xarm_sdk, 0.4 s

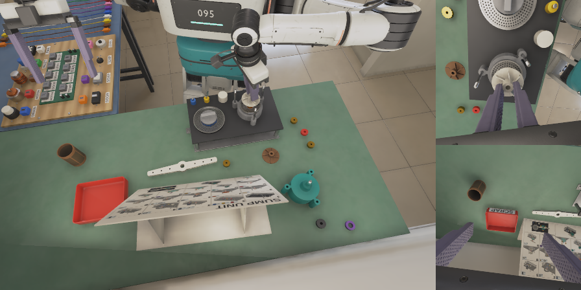R 418 -321 1125, 46 14 -88, -30 95 0, 128. L 276 168 969, -11 14 -98, -82 -57 0, 19. Base. Camera 769 166 1572, -43 -11 -90, -18 98 -3
right.set_servo_cartesian([418.2, -320.5, 1124.5, -179.9, 28.7, -162.6])
right.set_gripper_position(850)
left.set_servo_cartesian([276.3, 167.9, 968.7, 179.7, 10.2, -55.0])
left.set_gripper_position(124)
base.move(0.0, 0.0, 0.0)

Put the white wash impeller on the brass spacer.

right.set_servo_cartesian([418.1, -320.3, 1124.5, -179.9, 28.7, -162.6])
left.set_servo_cartesian([276.9, 168.4, 959.8, 179.7, 10.2, -55.2])
left.set_gripper_position(0)
base.move(0.2, 0.0, 0.0)
